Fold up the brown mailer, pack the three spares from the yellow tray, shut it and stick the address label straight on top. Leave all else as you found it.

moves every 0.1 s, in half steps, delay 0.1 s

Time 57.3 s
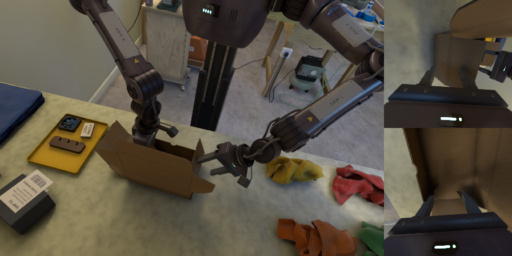C547 R480663370500600501474501403070e438554416 L528657354436575516428434519059e628564378

L459506506481490482500e470502481
L463510505476488476500e462498477
L472512502474488474500e458500476
L482516498472488473500e456504478
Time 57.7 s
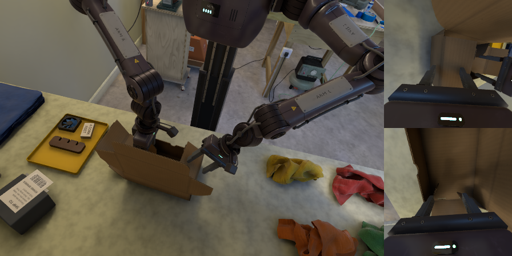C547 R480664370500600501474501403070e438554416 L521658355446584499417448521059e623564374

L488516497470488473500e454504478
L490516497470490477500
L494510499481494486500
hold
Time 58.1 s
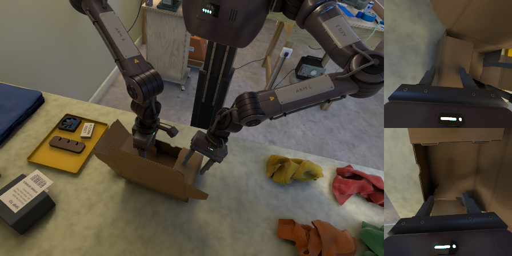C547 R480664370500600501474501403070e438554416 L518661355462590477408467524059e614565370

hold
hold
hold
R500502504
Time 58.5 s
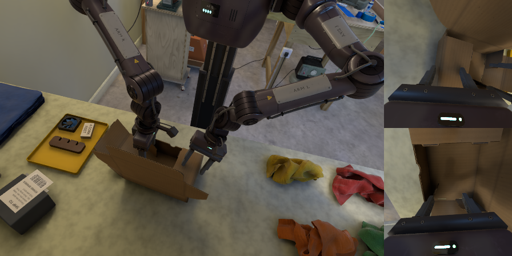C547 R480664370500600501474501403070e438554416 L518661355463590476408468523059e613565370

R498488504496500500524
R490476503
R478472502496502500500 L500502502
R456480500498506500500
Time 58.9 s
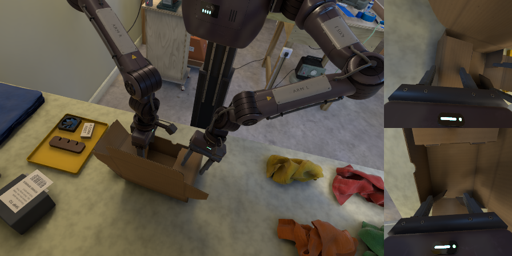C547 R478660370500600500474500403082e436553417 L518661355463590476408468523060e613565370

R442492497500510500500
R456498498500508500500
hold
hold
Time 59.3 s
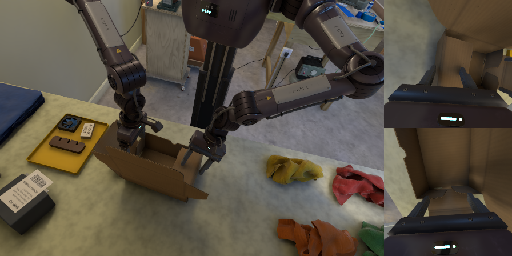C547 R469659370500600500469500405094e431551421 L518661355463590476408468523060e613565370

hold
hold
hold
R498512500500500500480
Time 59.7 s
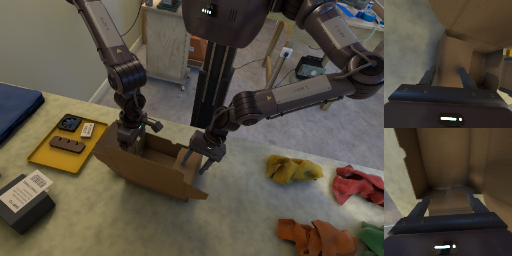C547 R469659370500600500469500405094e431551421 L518661355463590476408468523060e613565370

R496524498500500500478
R498522500
R500516502
R502516504
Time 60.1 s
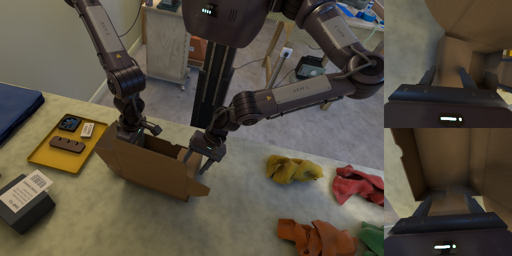C547 R468662369500600500469500405073e432553421 L518661355463590476408468523060e613565370

R502518504
R500524504500500500500
R499528506
R499528506 L500502500500502498500
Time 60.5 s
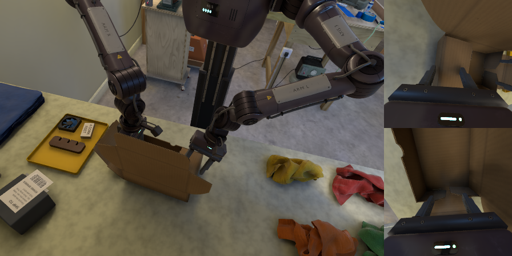C547 R468663369500600499469499405069e432553420 L518661355463590476408468523060e612565370

hold
hold
hold
hold
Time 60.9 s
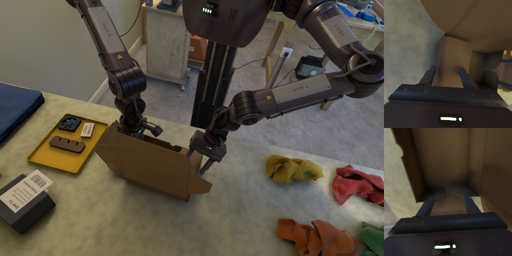C547 R468663368500600499469498405069e432554420 L518661355463590476408469524060e612565370

R499528508502500498491 L496504502496504496500
L492506501489508493500
L490514499481506484500
L490520495474500478497
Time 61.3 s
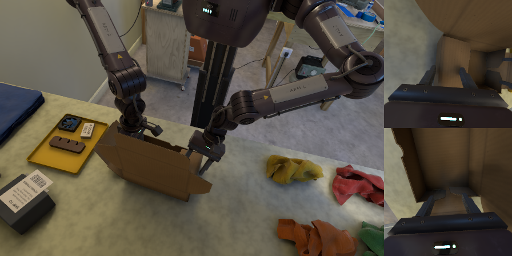C547 R469663368500600498469498405069e432554420 L518663355466590472408474528059e611566369

L493524491464496473500
L495526488462496473485
L497524486475498482500
L502522482491500493486
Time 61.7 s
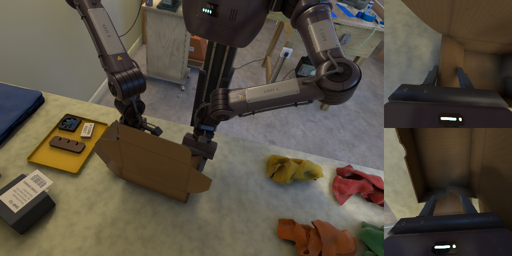C547 R468663368500600499469499405059e433554420 L517668353482585450405498530046e597571368

L506524478
L506526478500498500497
L506522478497498494500
L504518482495500488500
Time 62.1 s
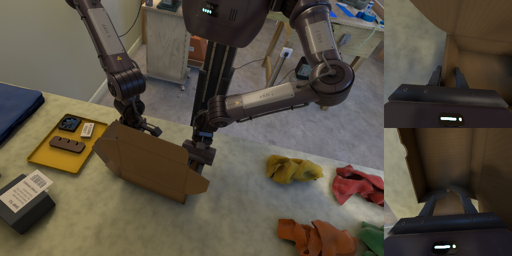C547 R468663368500600499469499405060e433554420 L518673349484584448405501530033e594573368

L501510488497500490500
hold
L502502496
hold
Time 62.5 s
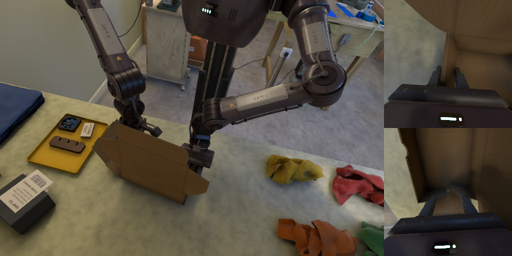C547 R468663368500600499468499405060e433554420 L518674347489584447405506530033e591574368

L502502496498500496480
L507500495493504483500
L511500491490508475500
L513500491494506479500
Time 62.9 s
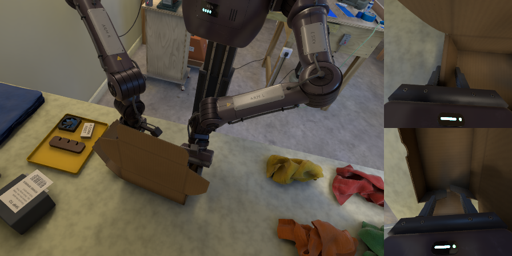C547 R469663368500600499468499405060e433554420 L518674347493583445406514533035e589575368

L515500493
L506502499
L506504497
L508508497
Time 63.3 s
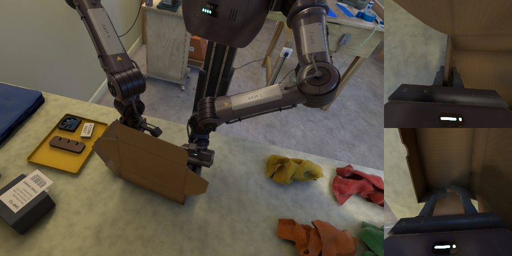C547 R468663368500600499469500405060e433554420 L520673346495582443408518534018e588575369

L508514497501498494510e486502501
L512518495501498494508
L517524493
L517530491499500494500
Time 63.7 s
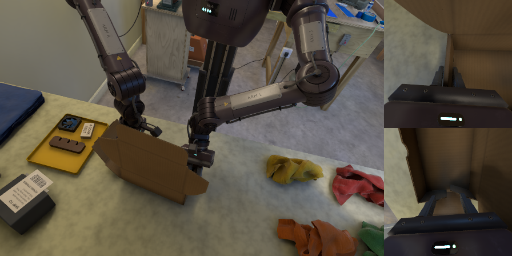C547 R468663368501600499469499405060e433554420 L521675346496582443408519534028e587575368

L512522495499500494500
L512522497
hold
L512520495498498496500
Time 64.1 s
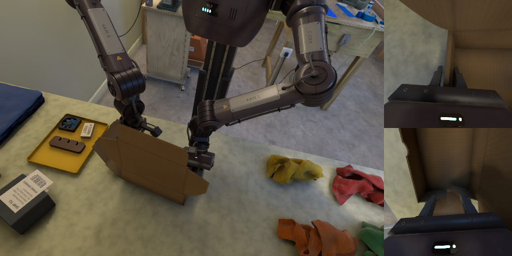C547 R469663368501600499468499405059e433554420 L521676346497582443408520535027e586576369

hold
L512518495
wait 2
R501494516 L506502497498500498506
R500464524502502500500e483476511 L500490496500500502489
R490428527503518492500e461460531 L488490501506500523500
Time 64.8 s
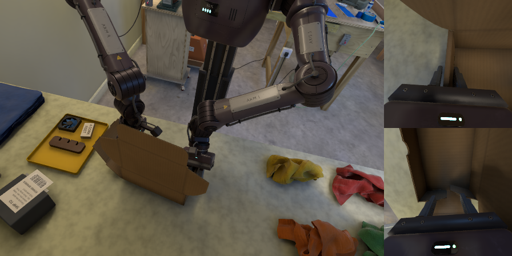C547 R468663370500600500469500405060e432554421 L521676346497583444409521535027e587576369

R475406534507534485500e445460551 L481496510511500539500
R458412541510546479500e442470567 L489498511508500529500
R449430538512552475500e444482571 L495500508503500512480
R433454532514554473500 L496502502
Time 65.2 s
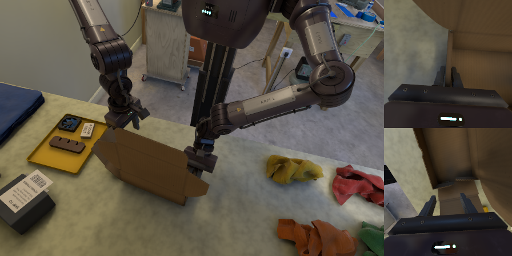C547 R463646376511599503448508415060e421546432 L519676346481584449407501536016e595572368

R423478527514554473500
R417498527514554473500 L500504500
R416510525512554473500 L502506500
R420526519512554475500 L504510500
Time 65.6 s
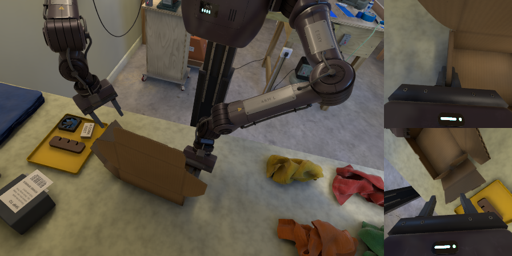C547 R447640382533594504422529444060e412547449 L518676346480584449407500536009e595572368

R429542510512554475500 L504512500
R442556501512552475500 L504514500
R458564494514554475500
R495566488512554475500
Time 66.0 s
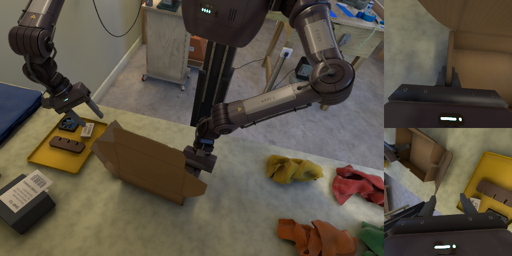C547 R430648385551586495415550482060e410554456 L518676346480584449407500536009e595572368

R525564484512552477500
R540554483510544481500
R540540483507534485500
R527520490503520490500
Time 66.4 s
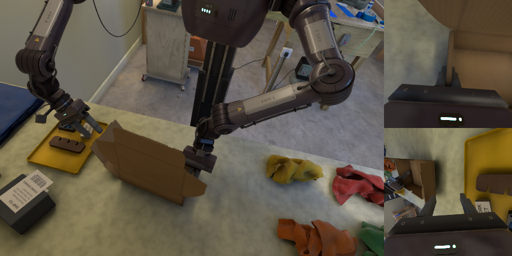C547 R433662382561576480426564519060e411566457 L518676346480584449407500536009e595572368

hold
hold
hold
R502500500
Re501494492
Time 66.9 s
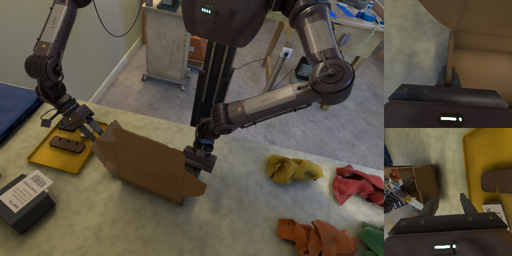C547 R436665381563574476431567526060e412569459 L518676346480584449407500536009e595572368

hold
hold
R516488481496506504500
R531476463490512505500
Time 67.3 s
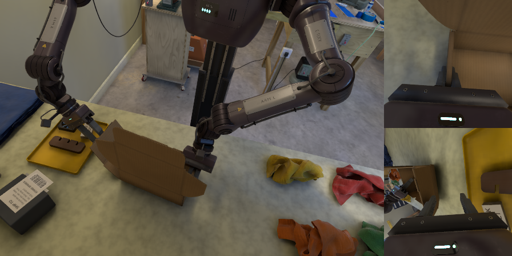C547 R435665381563574476431567526060e412568458 L518676346480584449407499536009e595572368

R556462457490512505500
R582456459490510503500
R594466462492508503500
R594482464494508503500
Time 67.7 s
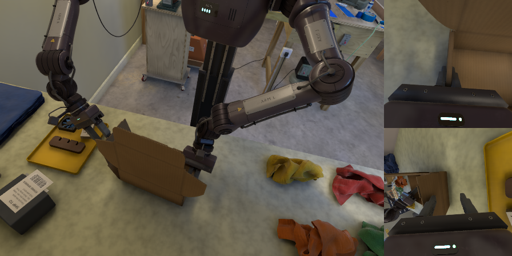C547 R447658372558574465431567527060e411568463 L518676346480584449407499536009e595572368

R577496471495506508500e508510479
R554506481497506514500
R539510485498506522500
R531512489499508530500
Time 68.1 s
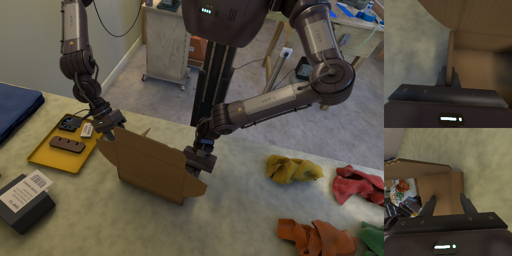C547 R463656365551576460428563528059e412570460 L518676346480584450407499536009e595572368

R525512492499508534500
R516516495497508536500
R512520497495508538500
R508522499495506540500
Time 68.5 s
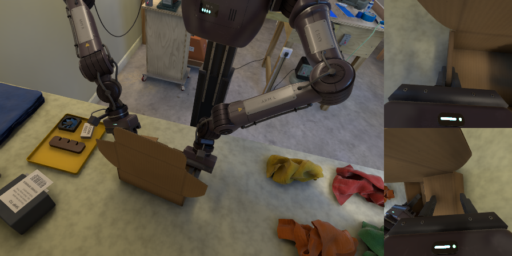C547 R467659364528585456417544533059e414571455 L518676346480584449407499536009e595572368

R506522499492506541500e522512460
R504526500492506543496e526514454
R502528500494504546500
R500530502496502544500
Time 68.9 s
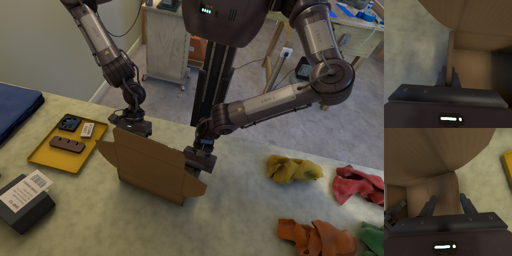C547 R469664363499587451409519536059e418574447 L518676346480584449407500535009e595572368

R498520504498500528500
hold
hold
hold
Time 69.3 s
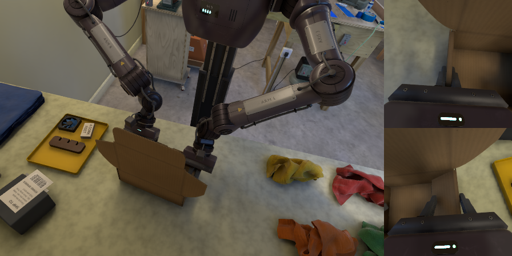C547 R469667363480584449407501537056e423577441 L518676346480584449407500536009e595572368

hold
hold
R498510500500498502488
R494518501500498502478
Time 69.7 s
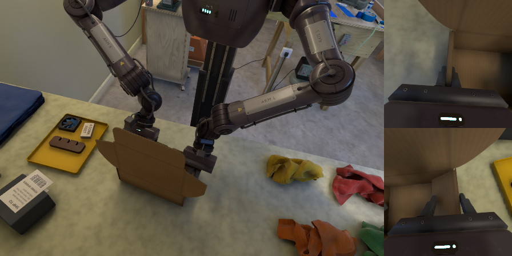C547 R468668363481584449407501536056e422577441 L518676346480584449407500536009e595572368

R492522503500498500500
R490524503502498500477
R492522503503500508500
R490516503507500517466
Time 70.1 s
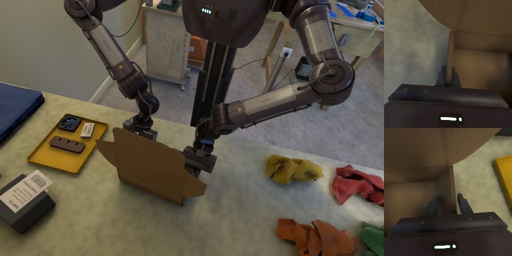C547 R466673364480584449406499535040e422578442 L518676346480584449407499536009e595572368

R485508507510500525500
R481506510511500531500
R481508508512502527500e526518476
R488506505e520510482 L504514504500500500500
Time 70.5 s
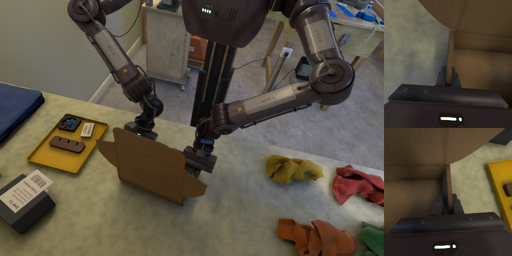C547 R464673365469582452407485535019e425580439 L518676346480584449407500536009e595572368

R490506505
R488506505505502508493
R488512505
R488518505505502508510
R483522507505502508506 L506514503
